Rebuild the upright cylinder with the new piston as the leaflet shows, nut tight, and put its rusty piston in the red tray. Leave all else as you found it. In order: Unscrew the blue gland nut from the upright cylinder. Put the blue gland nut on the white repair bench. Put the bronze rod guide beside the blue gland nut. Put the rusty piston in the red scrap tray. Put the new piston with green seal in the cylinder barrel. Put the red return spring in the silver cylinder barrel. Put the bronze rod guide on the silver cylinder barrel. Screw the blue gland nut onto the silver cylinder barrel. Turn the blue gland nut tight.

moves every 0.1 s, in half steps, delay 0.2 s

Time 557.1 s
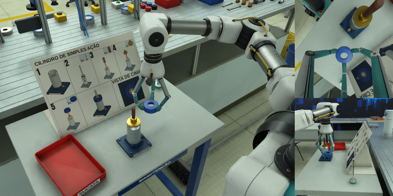C539 R508664432501600500422500563050t500469698i527517699m474517699e592599457

R500566496501530502500t500541485m554470471
R501546497501526502500
R501526497501518502500
R501512497
hold
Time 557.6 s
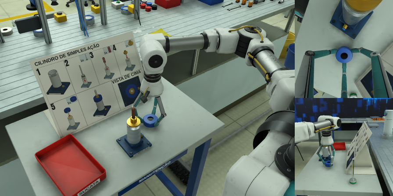C539 R508681432500600500437500578050t500469698i528517699m474517699e593606457

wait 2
Rt500532490i458474481m542476481
Rt500511498i485491496m515491496
Rt500499500i500500501m499500500
Rt500499500i501500500m499500500
Rt500498500i501501500m499501500
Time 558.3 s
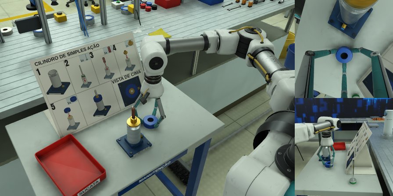C539 R508682432500600500440500580051t500469698i528517699m474517699e593607457

Rt500498500i501501500m499501500
Rt500496500i504502500m495503500
Rt500495501m494502501
Ri503501500
Ri501500500m498499500
hold
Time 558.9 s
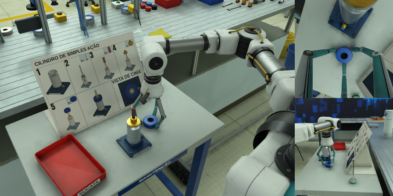C539 R508682432500600500439500580065t500462699i534520700m467520699e593607457

hold
R499492498
R498464496
R498430496
R500392496
R500370496
R501356497e495434493
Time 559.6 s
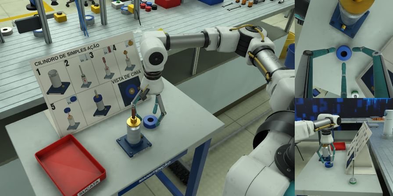C539 R508676432500600500439500580065t500461699i534520700m466519699e593605457

R499350494
R493350483
R484356468t500502500i498498499m502499500
R467382438t500508500i493495499m507496500e447434479
R451410412t500511500i490494500m510494500e432426469
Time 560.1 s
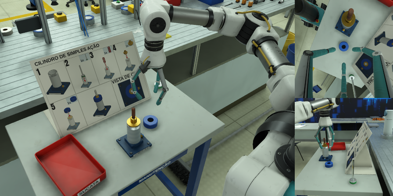C539 R507647431500600500440500580065t500461699i534520700m466519699e591593456

R437446390t500511500i490494500m510494500e417432464
R434478383t500501500i499499500m502499500
R443518398t500506499i493496498m508496498
R456552425t500504500i497498500m503498500
R476580456t500504499i495497499m505497499
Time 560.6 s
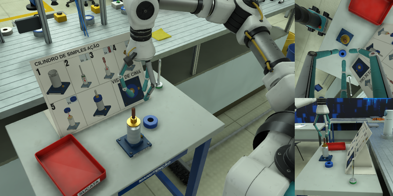C539 R497634413500600501439500580043t500472699i524514699m476514699e577579450

R490594478t500499501i501501501m499501501
R499586492t500501500i499500500m501500500
R500568496t500506499i493496499m507496499
R500542496t500500501i500500501m500500501
Rt500504499i494497499m506496499
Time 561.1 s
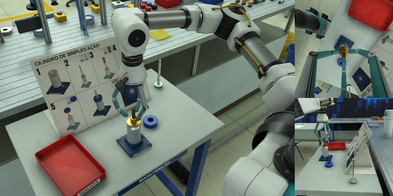C539 R492649406500600500440500580033t500477699i520511699m481511699e569585449

Rt500498501i503502501m496502501
Rt500502501i499499501m501499501
Rt500502501i498499501m502499501
Rt500505500
Rt500506500i496497500m504498500
